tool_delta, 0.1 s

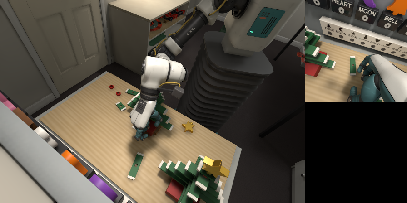R 49 478 258, 38 92 -5, -66 23 -71, 24, tips 16 20 106, 17 74 108, 7 43 75, -10 40 66, -22 39 60. Base. Camera 637, 8 77 64, 99 -11 0

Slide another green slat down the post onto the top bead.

R500514511491504517501t500500500i500500500m500500499r500500500l500500500 B500500500
